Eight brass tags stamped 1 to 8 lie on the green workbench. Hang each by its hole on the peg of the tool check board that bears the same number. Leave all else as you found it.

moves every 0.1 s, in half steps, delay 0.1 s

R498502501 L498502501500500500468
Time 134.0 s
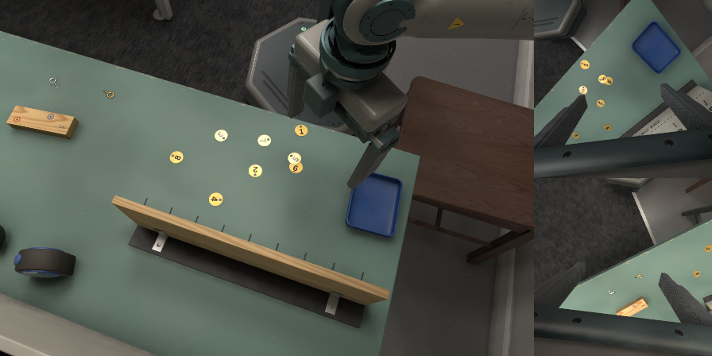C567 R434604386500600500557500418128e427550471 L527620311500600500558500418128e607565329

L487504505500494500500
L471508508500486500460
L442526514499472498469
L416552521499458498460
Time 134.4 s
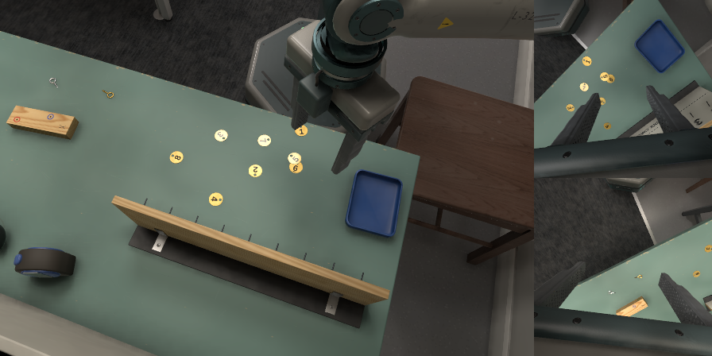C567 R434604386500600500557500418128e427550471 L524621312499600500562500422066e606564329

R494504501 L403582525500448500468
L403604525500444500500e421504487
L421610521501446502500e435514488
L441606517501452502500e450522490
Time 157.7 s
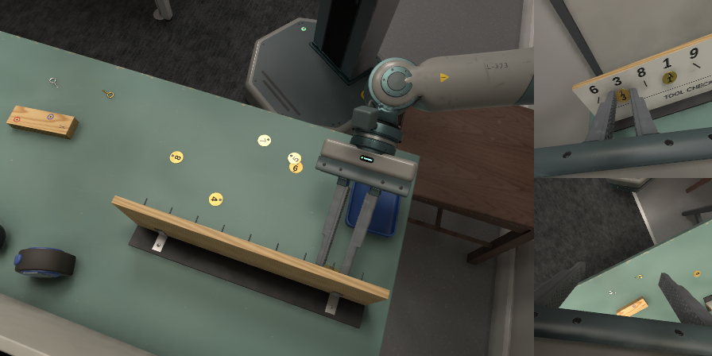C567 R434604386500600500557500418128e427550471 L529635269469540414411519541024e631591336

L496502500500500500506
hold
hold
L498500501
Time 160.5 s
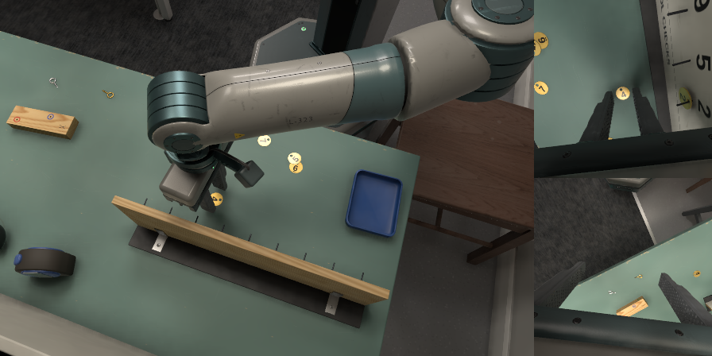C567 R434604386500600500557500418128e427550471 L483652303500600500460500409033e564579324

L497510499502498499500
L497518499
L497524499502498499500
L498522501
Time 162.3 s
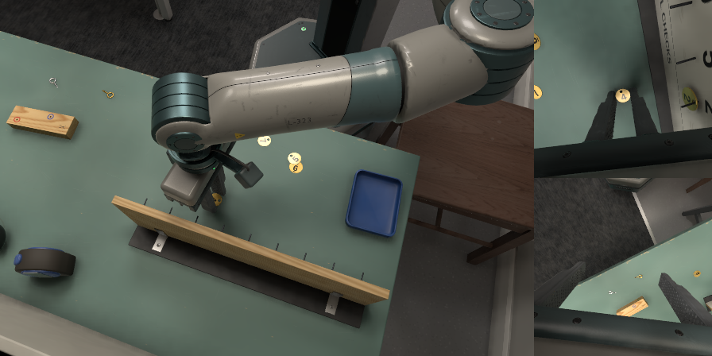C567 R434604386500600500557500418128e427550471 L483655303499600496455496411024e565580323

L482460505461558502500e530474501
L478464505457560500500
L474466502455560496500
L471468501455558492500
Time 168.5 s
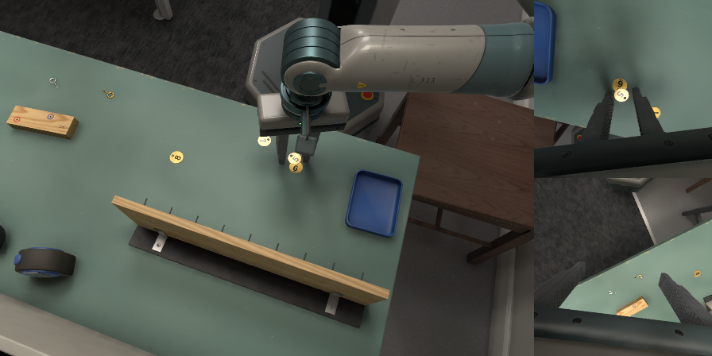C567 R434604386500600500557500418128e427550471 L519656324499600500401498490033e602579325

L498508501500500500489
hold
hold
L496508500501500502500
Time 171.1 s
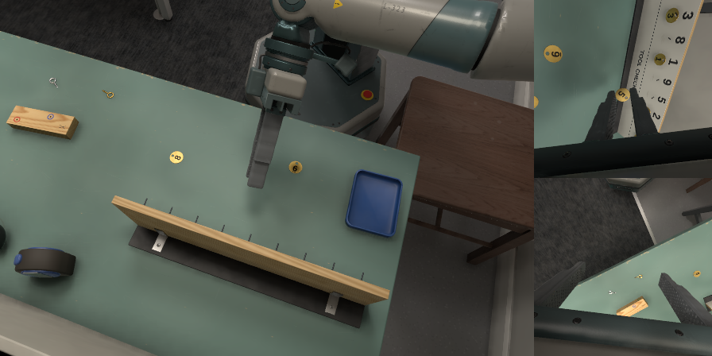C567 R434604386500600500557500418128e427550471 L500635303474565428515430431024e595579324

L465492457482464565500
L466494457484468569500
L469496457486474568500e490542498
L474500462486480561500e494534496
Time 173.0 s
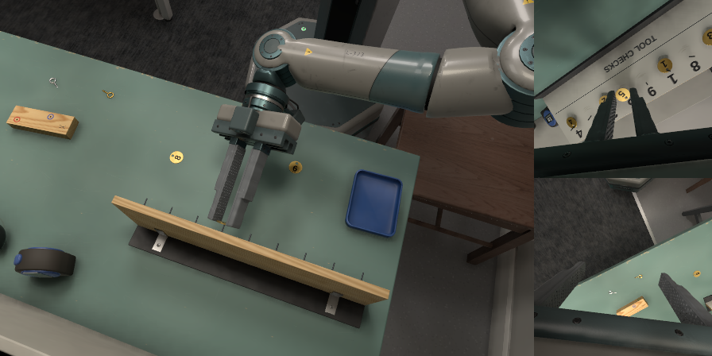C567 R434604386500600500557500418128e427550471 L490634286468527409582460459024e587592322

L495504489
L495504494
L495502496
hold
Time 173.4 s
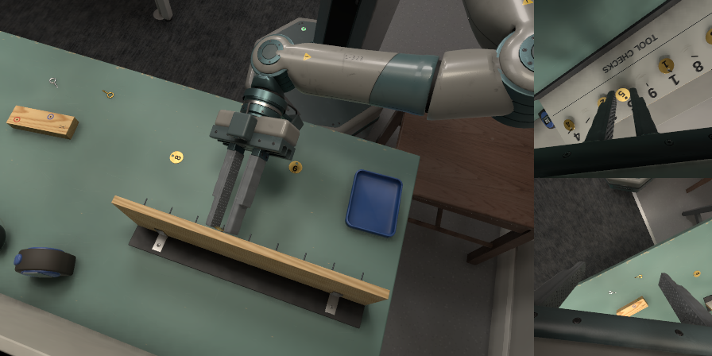C567 R434604386500600500557500418128e427550471 L489634284468527409582460459024e587592322

hold
hold
L498502501500500500506
hold
hold
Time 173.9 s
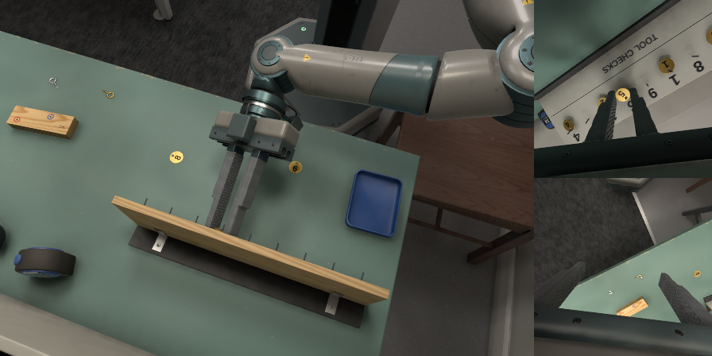C567 R434604386500600500557500418128e427550471 L489634283468527409582460459026e587592322

hold
L496502502
L500500509
L504498521
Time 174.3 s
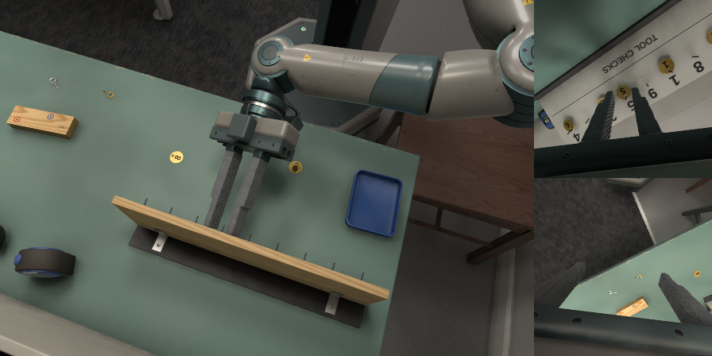C567 R434604386500600500557500418128e427550471 L489634283468527409582460459030e587592322

L515498537506500499500
L526502554518500495500
L545510569541498488500e550494506
L558516583562496481503e563500508
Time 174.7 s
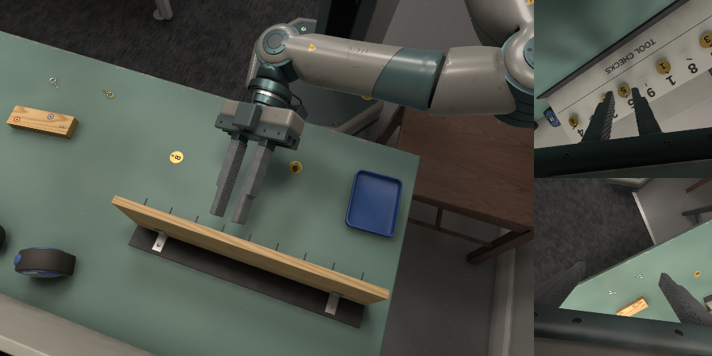C567 R434604386500600500557500418128e427550471 L492634289468531410582461458030e589592323

L568524584578496478500e568494510
L569530582584496475500
L572538578589496472500
L574546579594494472500
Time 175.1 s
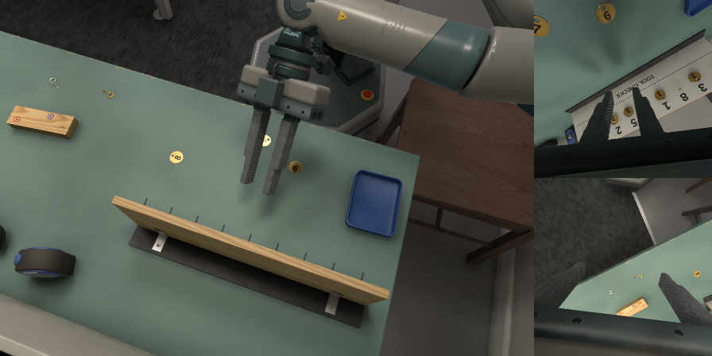C567 R434604386500600500557500418128e427550471 L504638304477569432579472445033e598590324

L569554573594492472500
L557556558587492473500
L537548542568494479500
L519538524545496486500
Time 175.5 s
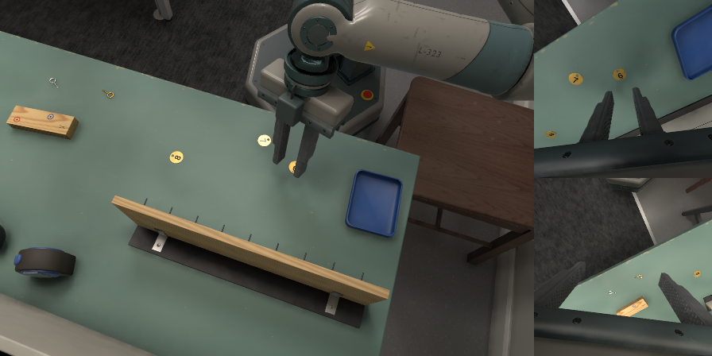C567 R434604386500600500557500418128e427550471 L517647316493598480578492438033e604589325

L508526512523498493500
hold
hold
hold
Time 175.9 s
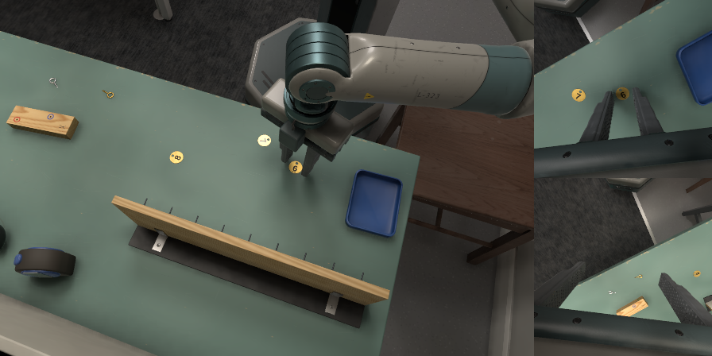C567 R434604386500600500557500418128e427550471 L520652319499600500579501439033e603590325

hold
L496510500500496500500
L497520499503494501500
L497524499503494501500
L497522499
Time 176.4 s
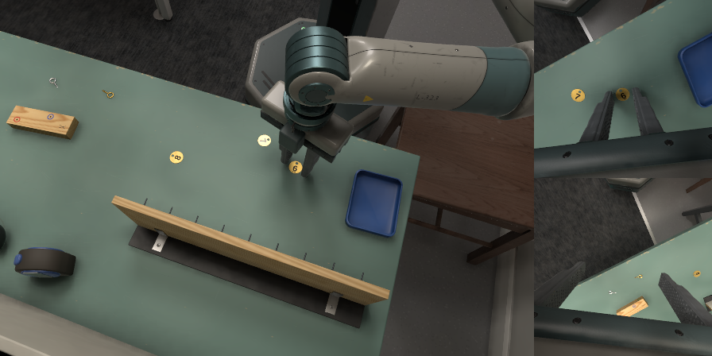C567 R434604386500600500557500418128e427550471 L520654319499600501580501440033e603591325

hold
hold
L498510501500500500489
hold
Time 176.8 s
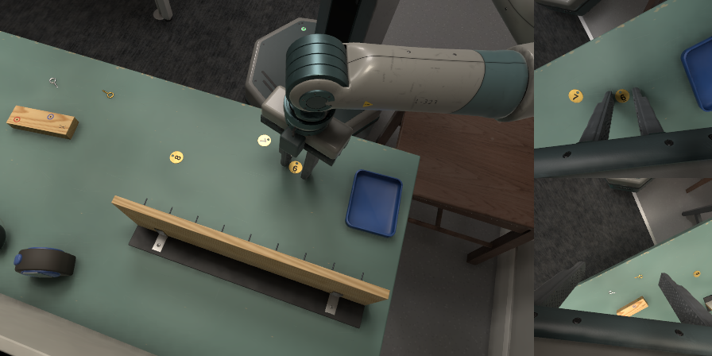C567 R434604387500600500557500418128e427550471 L520655319499600501581501441033e603591325

hold
hold
hold
hold
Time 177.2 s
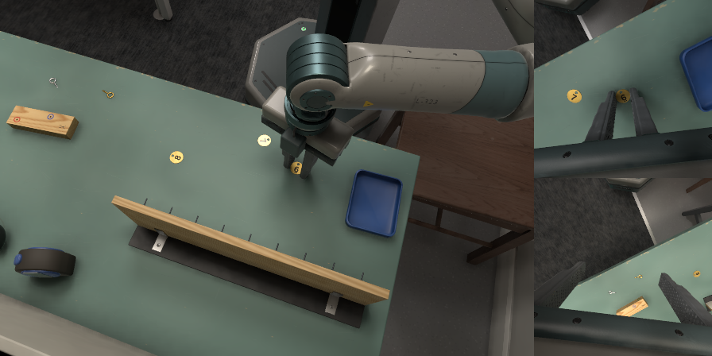C567 R434604386500600500557500418128e427550471 L520656319499600500581501442024e603591325

L495500503500506500500
L496490500496516500500
L501474493486540503500e522488504
L510456484475564504500e538482512
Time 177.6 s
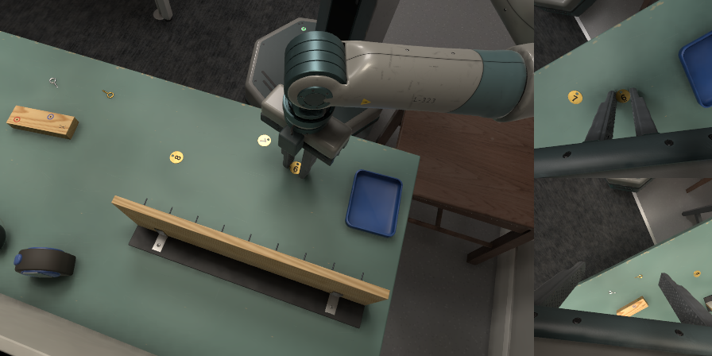C567 R434604386500600500557500418128e427550471 L520655318500600498577499436024e603591325

L518452473467584501500
L522454464462592497500
L525460456460596491500
L525464453458596488500
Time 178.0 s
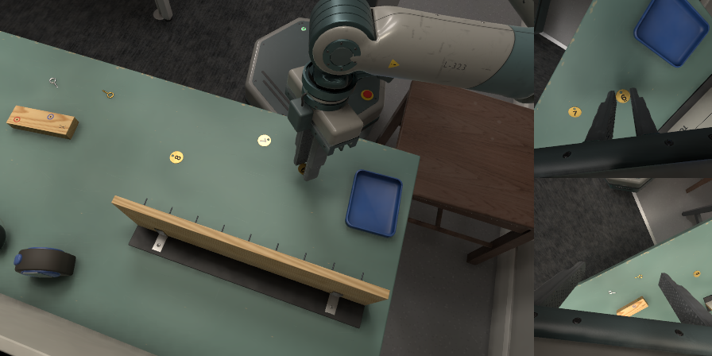C567 R434604387500600500557500418128e427550471 L524646313493598479535483408024e610588327

L528470450455594483500
L528472450452592477500
L529476447450588469500
L528478445449586466500
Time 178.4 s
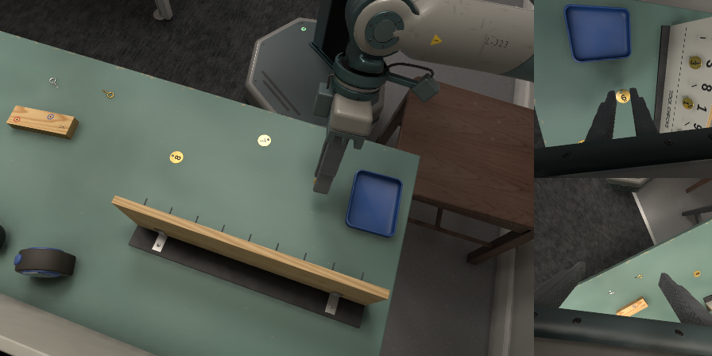C567 R434604386500600500557500418128e427550471 L529640304485590458476456414024e620589331

L525480444448584459500
L525482444446580456500
L524484442444576452500
L524486442442574449500
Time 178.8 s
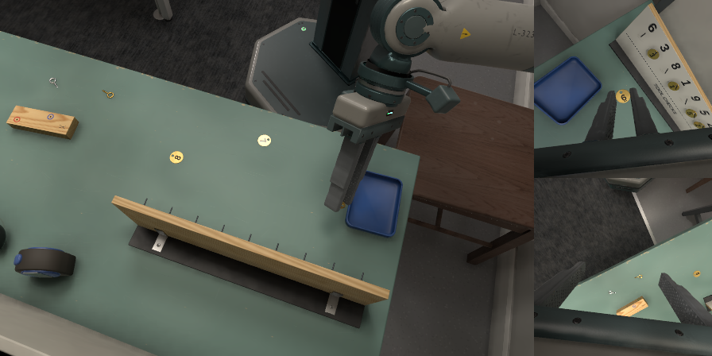C567 R434604386500600500557500418128e427550471 L535637293479577439427446457024e630589335

L523488441442570444500
L521488440440564441500
L517492437438560437500e541504526
Re510502488 L514494439438554437500e532506524
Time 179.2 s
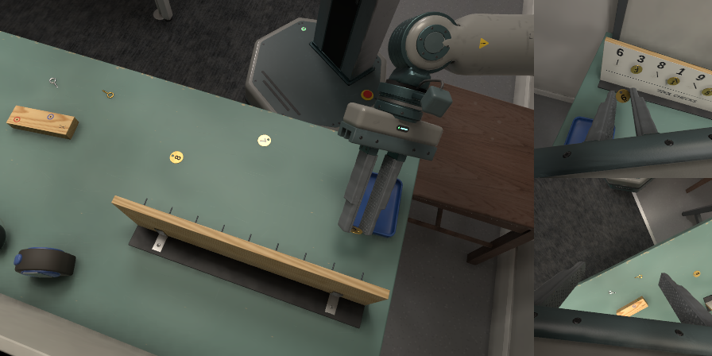C567 R434604386500600500557500418128e427550471 L539634282474559424405472511024e639590341

L507498444446544442500
L500500453455534451500
L496502466470520468500
L494502479486510485500
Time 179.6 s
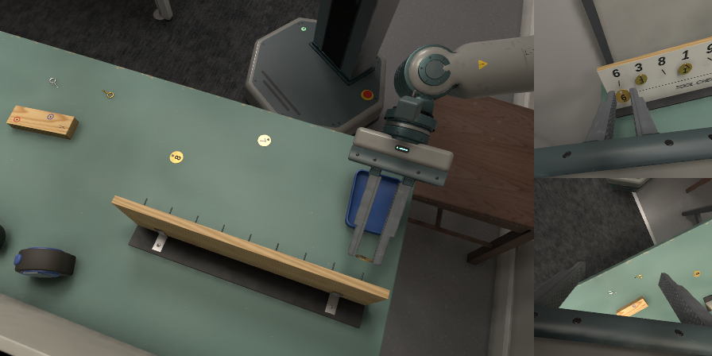C567 R434604386500600500557500418128e427551471 L541634272470543415409514539024e642591343

L495502489
hold
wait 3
L496500502499500498500
hold
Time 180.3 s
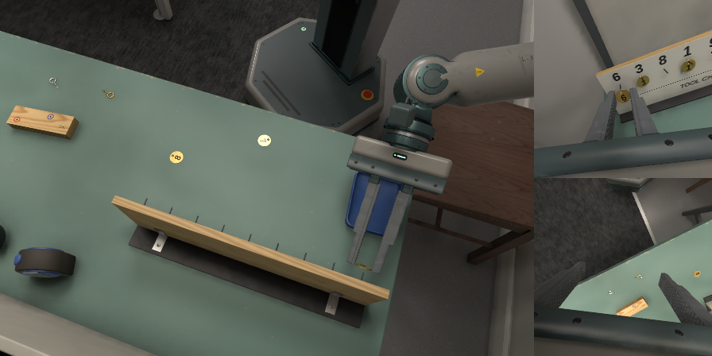C567 R434604386500600500557500418128e427551471 L541634270469541414410518540024e642591343

L496500500
L496500500
hold
hold
L496500497
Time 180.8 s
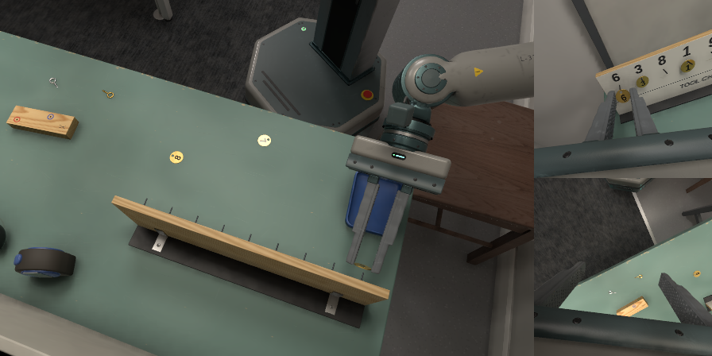C567 R434604386500600500557500418128e427551471 L540634270470540414411519540024e641591342

L495500496
L494502492
L493502490
L494504488
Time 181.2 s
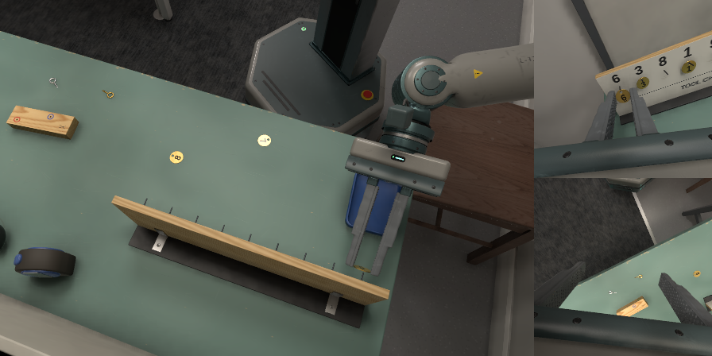C567 R434604386500600500557500418128e427551471 L540634269470540414411519540024e641591342

L494502488
L494502488
L493502490
hold
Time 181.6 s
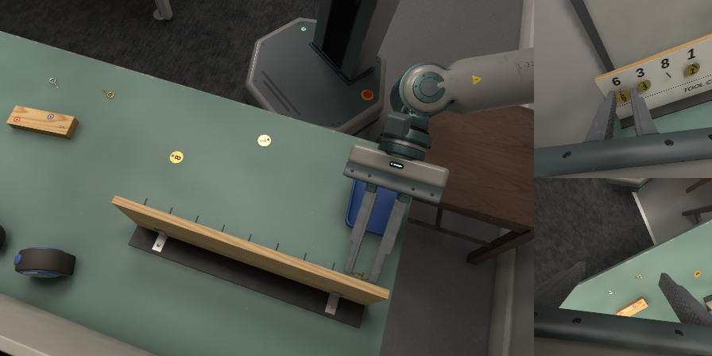C567 R434604386500600500557500418128e427551471 L539634267470540414411519540024e640591341

hold
hold
L498500501500500500506
hold
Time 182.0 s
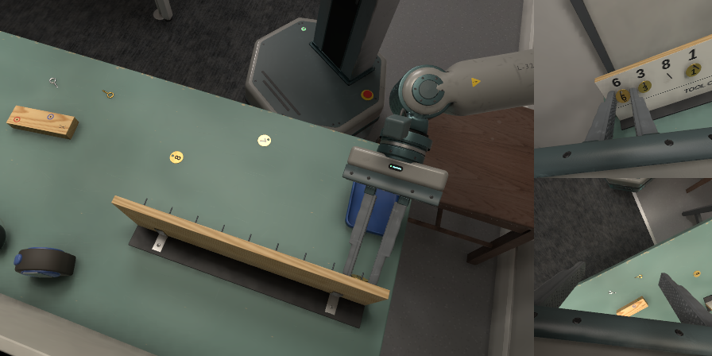C567 R434604386500600500557500418128e427551471 L539634266470540414411519540027e639591341

hold
L500500509
L501498520
L504494538505496504500
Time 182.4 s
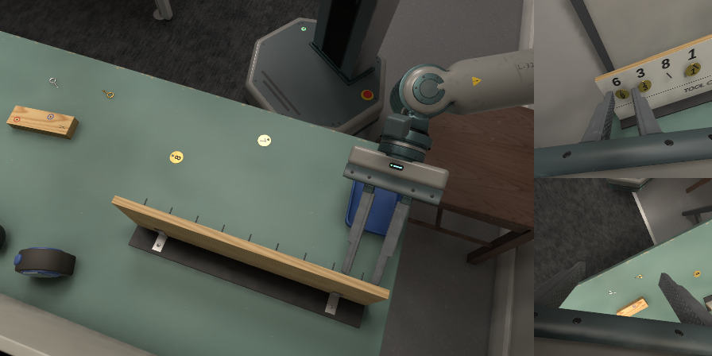C567 R434604386500600500557500418128e427551471 L539634267470540414411519540030e640591341

L501494558514492511500
L487496581533480526500
L473500597551468539503
L457506605563456549500
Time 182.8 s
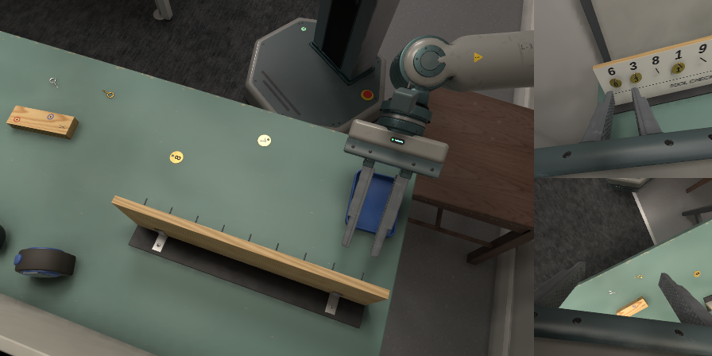C567 R434604387500600500557500418128e427551471 L539633278472548417406504535030e641590342

L449510607570448549500
L441514604571440547500e425494455
Re508496489 L439518604571434542500e414486454
L435522601568428537500
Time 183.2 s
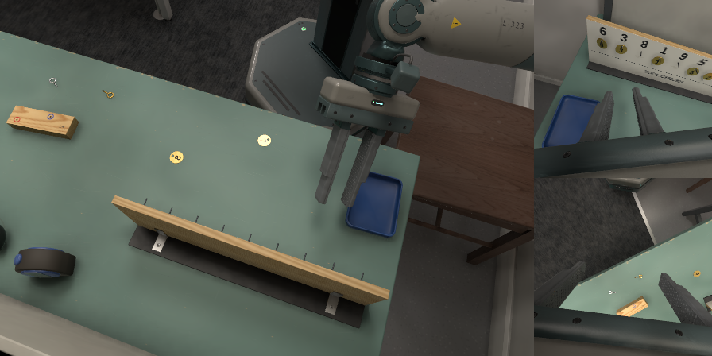C567 R434604386500600500557500418128e427551471 L530635297477572435406467496033e630590335

L434522599566422531500
L433526597565418525500
L431530594562416520500
L432536591560414512500
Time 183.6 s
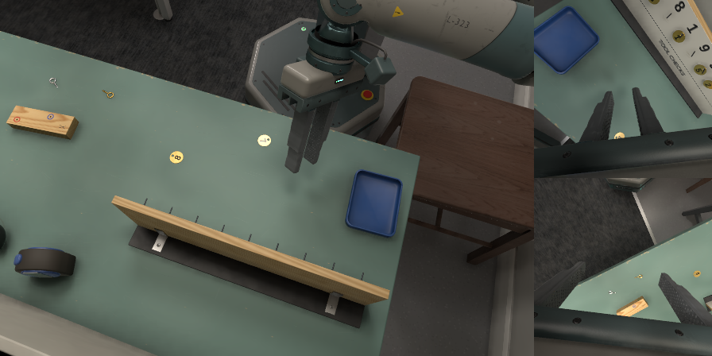C567 R434604386500600500557500418128e427550471 L519639315486591460430463439033e611588327

L434542586557412507500
Re508500489 L444548574549416499500e424510487
L453548558543426496500
L470542538529448496500
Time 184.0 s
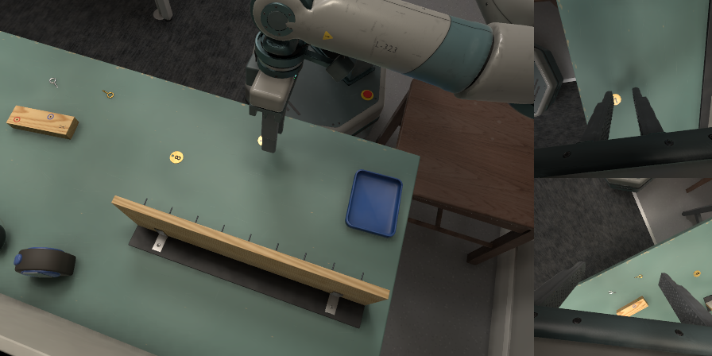C567 R434604386500600500557500418128e427550471 L508647330497599489476489404033e592589323

L482532518518468495500
L492518506508486498500
hold
L498504501
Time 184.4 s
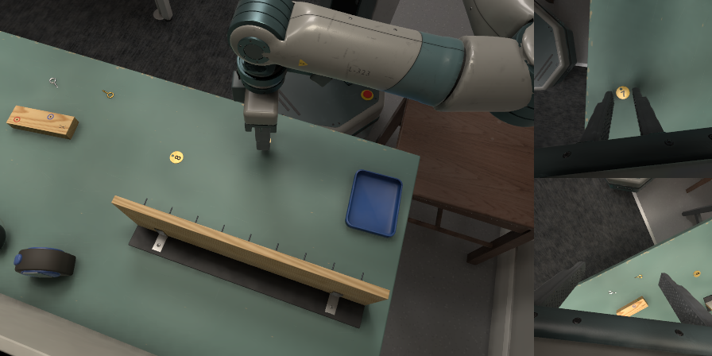C567 R434604386500600500557500418128e427550471 L505652333500600500495500400033e587591322

hold
hold
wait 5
L499510498502498499500
L499520498
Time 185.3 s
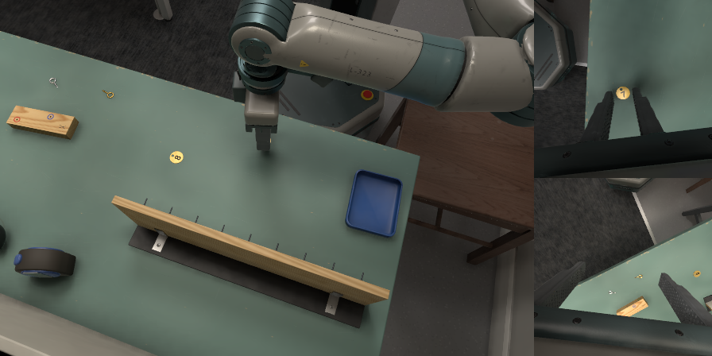C567 R434604386500600500557500418128e427550471 L505652333500600500495500400033e587591322

L499524498
L497520499502500499500
L498514501
hold
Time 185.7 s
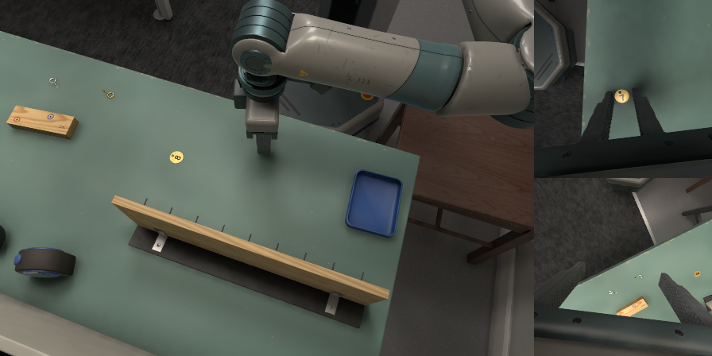C567 R434604386500600500557500418128e427550471 L505655333500600501496501400033e587592322

hold
hold
L498510501502500499489
hold
hold
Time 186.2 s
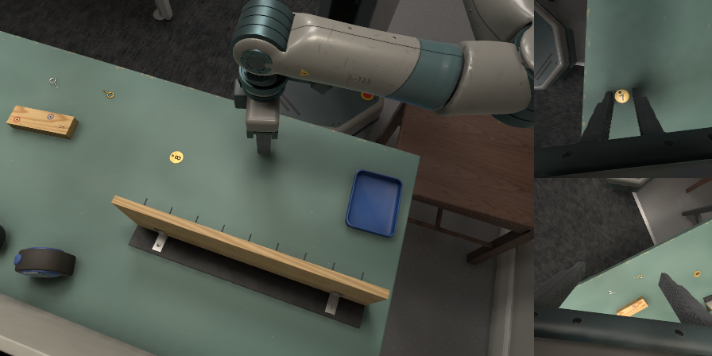C567 R434604387500600500557500418128e427551471 L505656332500600501496501400032e587592322

hold
hold
hold
L497500504498504501500
L496490500492512502500
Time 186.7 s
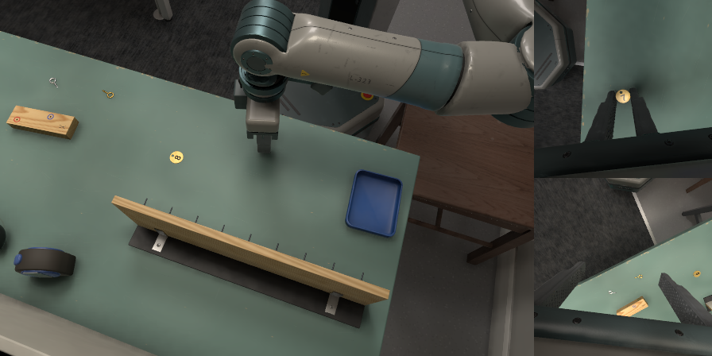C567 R434604387500600500557500418128e427551471 L505656332500600501496501400024e587592322

L488472495484530504500
L479454486473548505500
L468448478465562502500
L462450470460570500500
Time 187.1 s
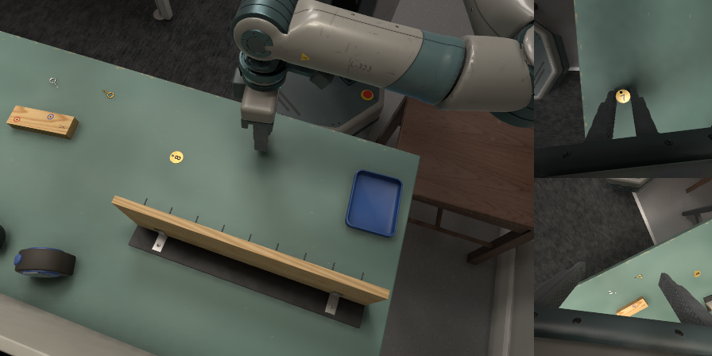C567 R434604386500600500557500418128e427550471 L504651331497600492480491403024e587591322

L457458464455572496500e488478499
L454462458453572492500
L453466457452570489500
L450470456452568484500
